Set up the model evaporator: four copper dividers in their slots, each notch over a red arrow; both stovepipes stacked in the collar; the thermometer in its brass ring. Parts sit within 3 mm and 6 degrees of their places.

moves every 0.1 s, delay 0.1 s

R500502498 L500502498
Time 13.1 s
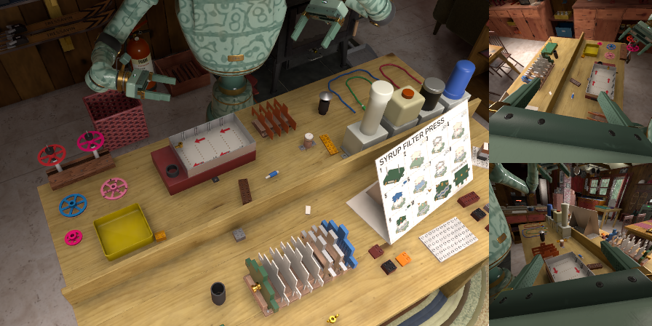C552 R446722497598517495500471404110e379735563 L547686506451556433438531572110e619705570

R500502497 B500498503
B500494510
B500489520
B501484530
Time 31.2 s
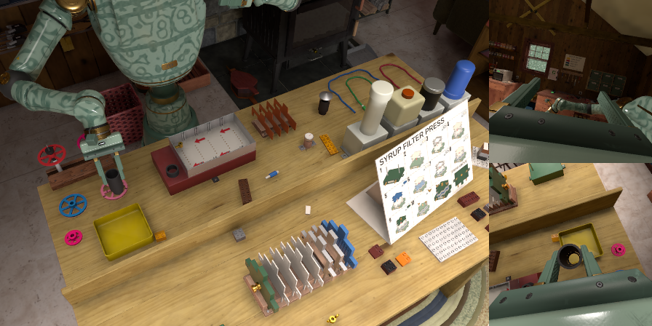C552 R409746426524579444409499459038e335713486 L478654519435459435432492573110e546715608

L546504468508482530500e502495504
L551521465513479527500e503496504
L551540464520477522500e502496503
L548556467525477518500e501498502
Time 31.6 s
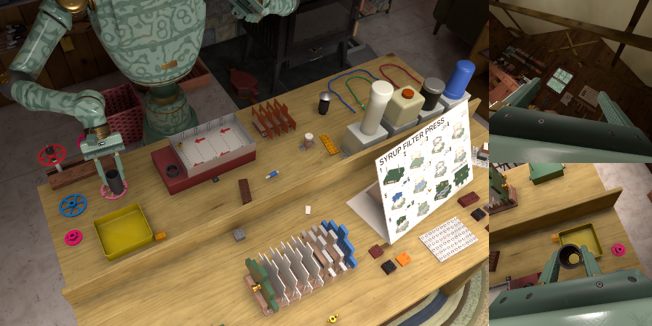C552 R409746426524579444409499459038e335713486 L498661505476456414425451545110e545717609

L542570473530478514500e499501501
L534581481533480510500e498504500
L526588492536483506500e497505499
L518591503538487502500e496507499
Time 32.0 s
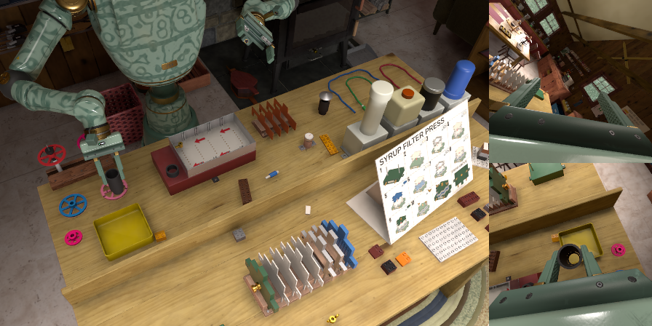C552 R409746426524579444409499459038e335713487 L512694497509500400429430493110e544718611

L510589513538491499500e496508499
L504583522537495497500e495508498
L500577529537499496500e495509499
L497567534535502495500e495509499
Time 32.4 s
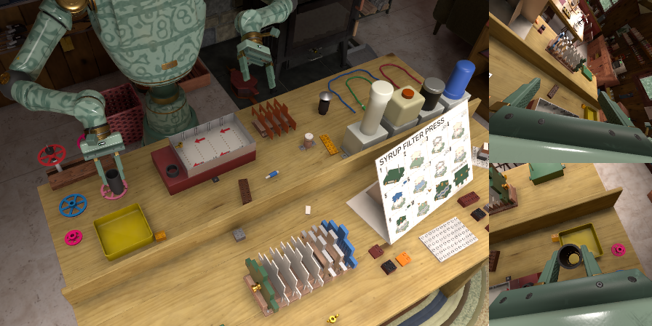C552 R409746426524579444409499459038e335713486 L514730506518552417428449452110e543720611

L495558537532505495500e495508499
L494550537529507495500e495508499
L495541536527508495500e495507498
L495533533523508496500e495506498
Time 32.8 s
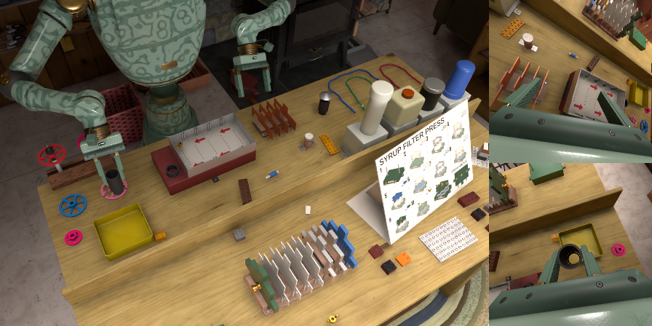C552 R409746426524579444409499459038e335713486 L511752523518582445420479444110e541722612

L496526529519508497500e495506499
L498520524516507497500e497505498
L499516519513506498500e497504498
L500512514509505499500e497503499
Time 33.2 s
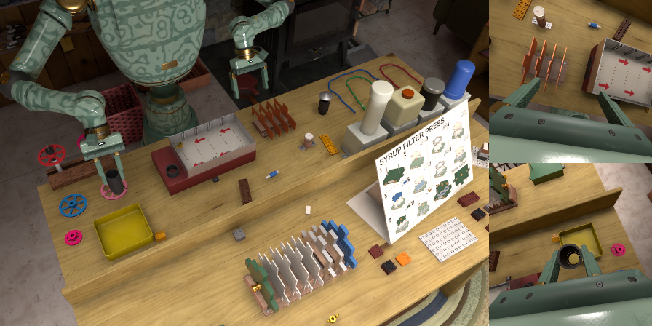C552 R409746426524579444409499459038e335713486 L508760534517592465413497450110e540723612

L501509509506504499500
hold
L502503500501500500500
hold
